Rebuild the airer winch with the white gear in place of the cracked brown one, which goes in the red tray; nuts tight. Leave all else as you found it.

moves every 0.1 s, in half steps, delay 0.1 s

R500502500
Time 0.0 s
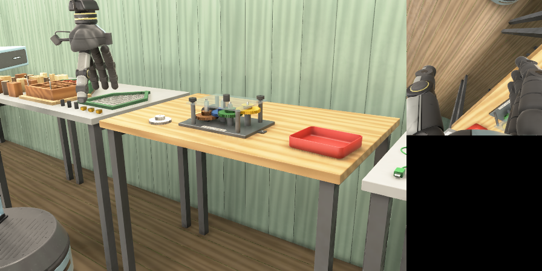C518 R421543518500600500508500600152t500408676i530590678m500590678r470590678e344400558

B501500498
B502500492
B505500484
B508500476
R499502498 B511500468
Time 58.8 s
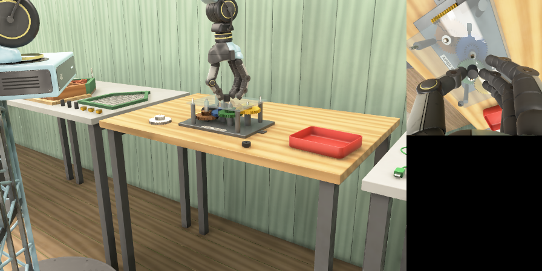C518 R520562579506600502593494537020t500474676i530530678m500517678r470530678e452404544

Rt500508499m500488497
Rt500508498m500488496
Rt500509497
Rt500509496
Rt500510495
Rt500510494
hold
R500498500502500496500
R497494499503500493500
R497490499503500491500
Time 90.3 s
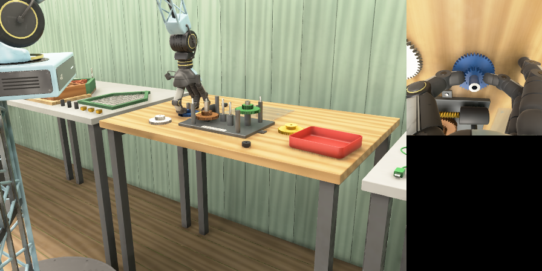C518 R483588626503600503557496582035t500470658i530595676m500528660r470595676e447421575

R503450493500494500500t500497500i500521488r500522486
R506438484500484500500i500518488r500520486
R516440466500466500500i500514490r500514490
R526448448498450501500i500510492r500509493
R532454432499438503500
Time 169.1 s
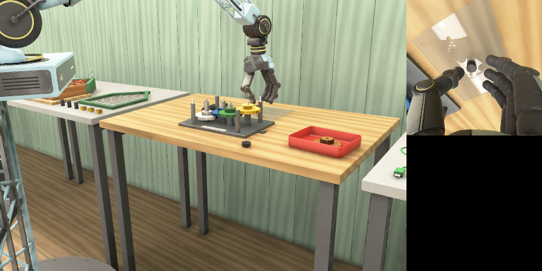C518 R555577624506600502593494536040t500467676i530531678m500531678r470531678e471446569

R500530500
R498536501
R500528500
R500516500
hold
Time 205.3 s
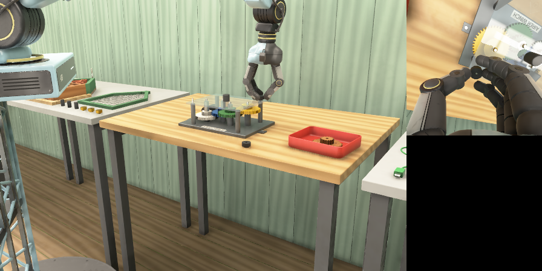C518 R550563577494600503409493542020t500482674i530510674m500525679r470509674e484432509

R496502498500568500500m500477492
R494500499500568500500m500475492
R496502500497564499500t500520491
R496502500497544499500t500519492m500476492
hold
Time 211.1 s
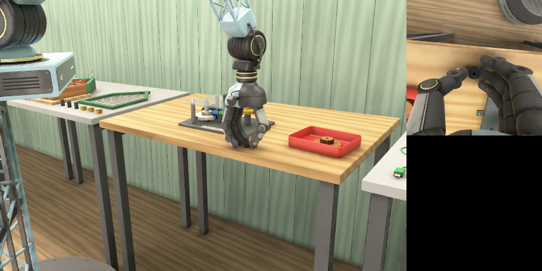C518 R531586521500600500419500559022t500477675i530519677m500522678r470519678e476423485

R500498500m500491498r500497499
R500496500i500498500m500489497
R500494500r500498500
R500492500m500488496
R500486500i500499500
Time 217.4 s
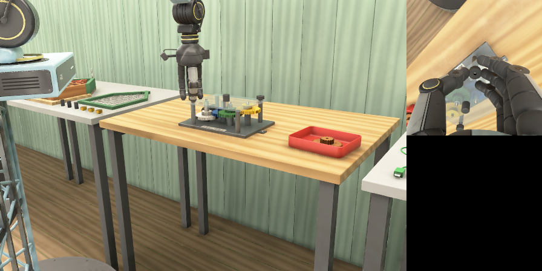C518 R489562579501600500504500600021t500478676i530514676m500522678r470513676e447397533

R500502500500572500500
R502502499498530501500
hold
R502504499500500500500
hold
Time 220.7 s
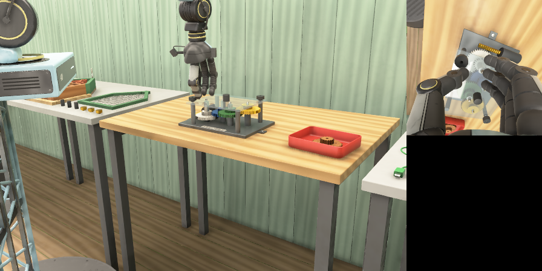C518 R496560582503600507536493593029t500476674i530527678m500528678r470528678e447397533

R461508499t500489503
R466508510t500492502
R473506517
R482502524t500499500
R488502526t500504499
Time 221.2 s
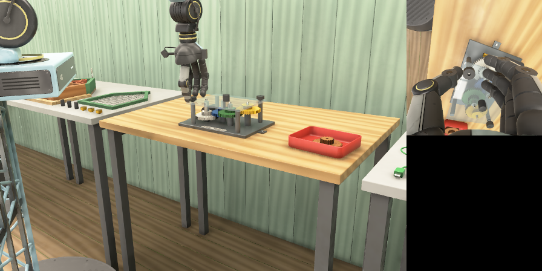C518 R488561583503600506536493593041t500464677i530527678m500528678r470528678e443395535

R500502529t500506499
R508504531t500508498
R519502526t500509498
R527502520t500510498
R538502511t500511498
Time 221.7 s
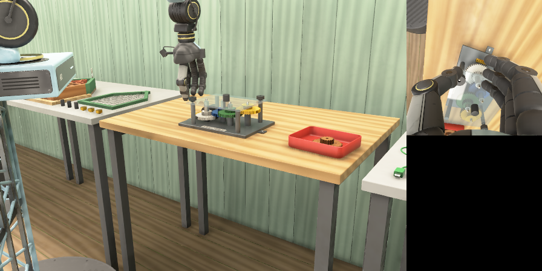C518 R488561590502600506537494593039t500466677i530527678m500528678r470528678e444397539

R539504498
R535502487t500503499
R526502481t500499500
R520502475t500497501
R512502471t500496501
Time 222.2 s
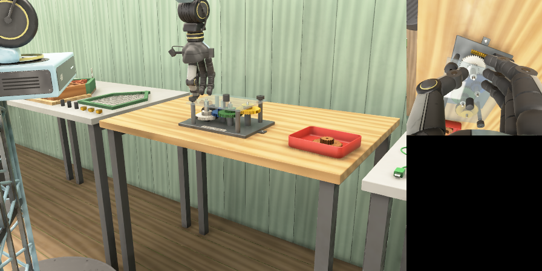C518 R496561589502600506536493593028t500477674i530527678m500528678r470528678e448399536

R501504468t500494502
R491504468t500492502
R480504472t500490502
R469504477t500489503
R462506489t500488503
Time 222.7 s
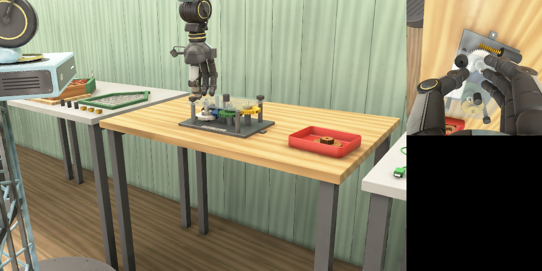C518 R496561582503600507536493593029t500476674i530527678m500528678r470528678e447397533

R463506498t500489503
R476508503
hold
Rt500501500
Rt500504499
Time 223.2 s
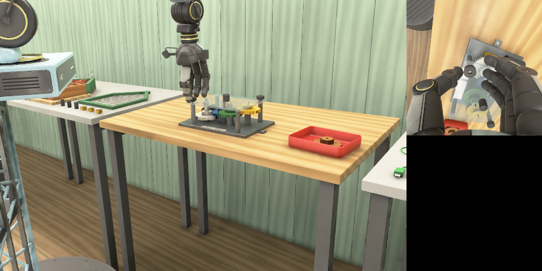C518 R490561581503600506536493593040t500465677i530527678m500528678r470528678e445396533

R498500501t500505499
R491502508t500505499
R482502516t500505499
R483502525t500505499
R490502528t500506499
R501502531
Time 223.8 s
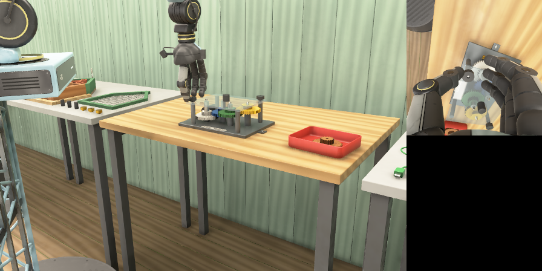C518 R487561584503600506536493593038t500467677i530527678m500528678r470528678e443396536

R509502532t500507498
R520502528
R530504521t500508498
R537502509
R535504499
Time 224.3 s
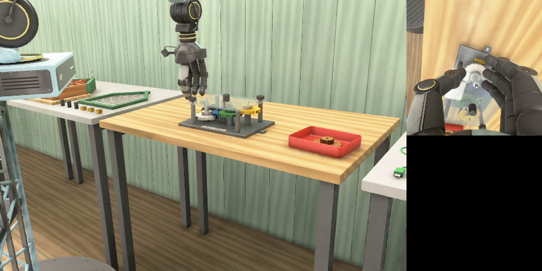C518 R490561591502600506536493593031t500474675i530527678m500528678r470528678e446398539

R531502489
R526504481t500498501
R520502475t500497501
R510502472t500495502
R501502468t500493502
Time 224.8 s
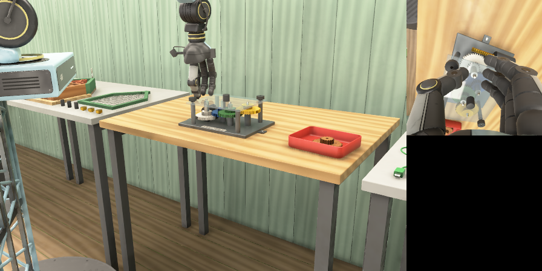C518 R497561587502600506536493593028t500477674i530527678m500528678r470528678e448399536

R491504468t500491502
R479504471t500490503
R469506477t500488503
R462506489t500488503
R460506500t500489502
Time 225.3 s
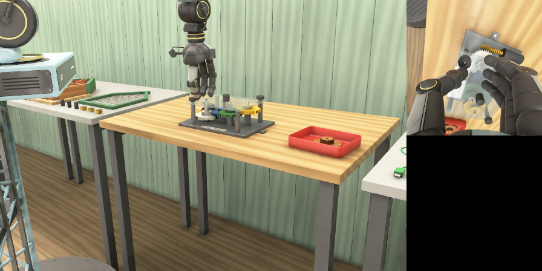C518 R494561581503600506536493593033t500472675i530527678m500528678r470528678e446397533

R467506512
R473504517t500498500
R482502524t500503500
R490502528t500506499
R500502529
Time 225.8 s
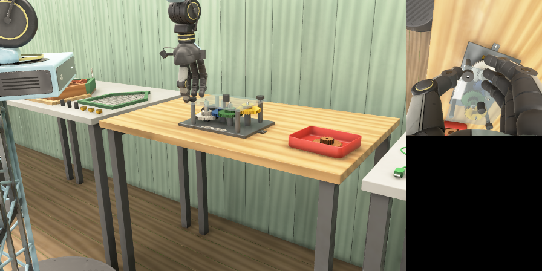C518 R487562584503600506536493593041t500464677i530527678m500528678r470528678e444396536

R510502530t500507499
R519502526t500508499
R528502522t500509498
R539502513t500510498
R540502500t500507498
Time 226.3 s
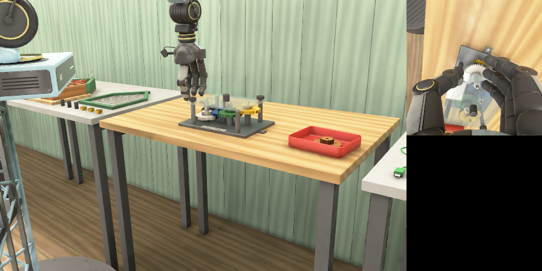C518 R489562591502600506537493593034t500471676i530527678m500528678r470528678e446398539

R535502487
R526502481t500499500
R520502475t500498501
R510502472t500496501
R501502468t500495502
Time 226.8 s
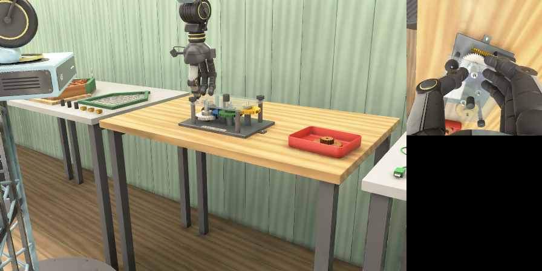C518 R497561587502600506536493593028t500477674i530527678m500528678r470528678e449399536

R491502468t500492502
R480502472t500491502
R470504479t500489503
R464506488t500489503
R461508499t500490503
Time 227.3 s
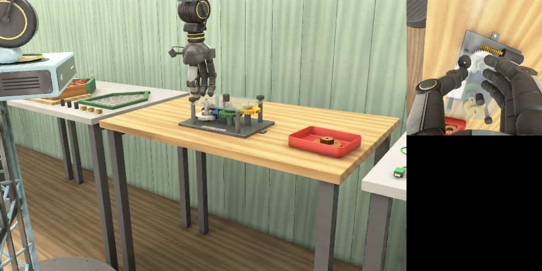C518 R494561581503600506536493593032t500473675i530527678m500528678r470528678e446396533

R466508510t500492502
R473506517t500496501
R480502525t500499500
R487502525t500504499
R492502503t500506499
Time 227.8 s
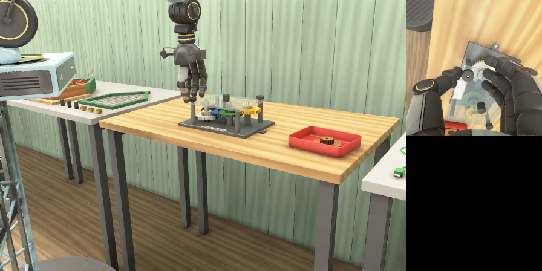C518 R487562584503600506536493593041t500464677i530527678m500528678r470528678e443396536

R498502478t500507498
R508502461t500507498
R517502463t500504499
R515502476t500501500
hold
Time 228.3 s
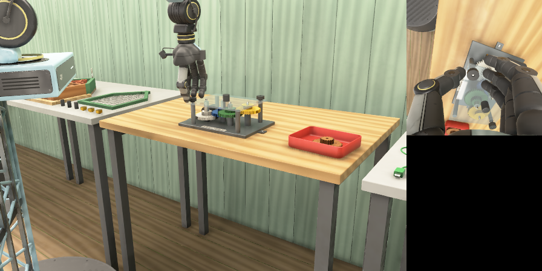C518 R489562579503600506536493593034t500471675i530527678m500528678r470528678e444395532

hold
Rt500499500
hold
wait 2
R501502502
R504502507
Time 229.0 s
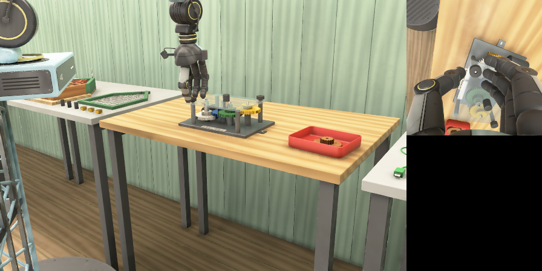C518 R489562578503600506536493593035t500470676i530527678m500528678r470528678e444395532

R504502514
R495502522
R487502528
R485502531
R490504533t500502500
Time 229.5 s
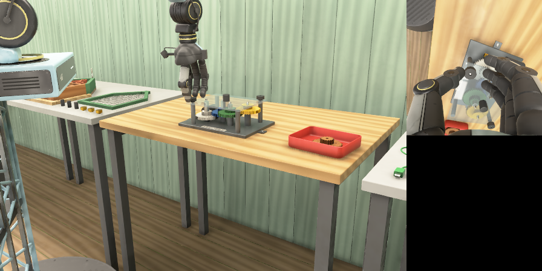C518 R488561583503600506536493593037t500468676i530527678m500528678r470528678e444396535

R501504531
R510504530t500505500
R520502528
R528504522t500507499
R538504511t500507499
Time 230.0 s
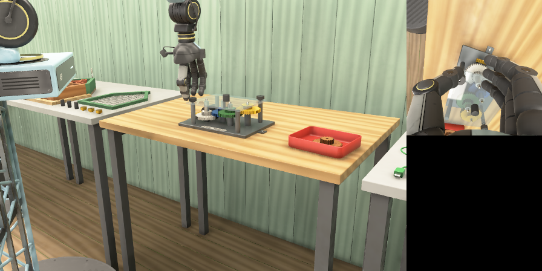C518 R488561590502600506537494593036t500468677i530527678m500528678r470528678e445397539

R538506497t500504499
R535504487
R526502481t500498500
R520502475t500496501
R512502471t500495501
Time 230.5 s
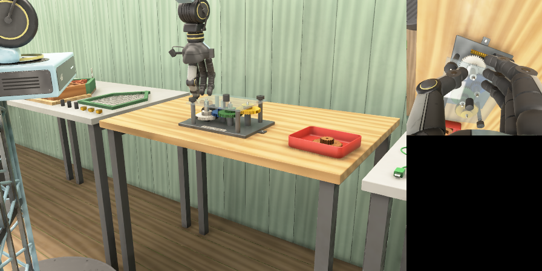C518 R496561589502600506536493593029t500476675i530527678m500528678r470528678e448399537

R505502463t500494501
R500502460t500492502
R485502462t500491502
R472504471
R460502483t500499500
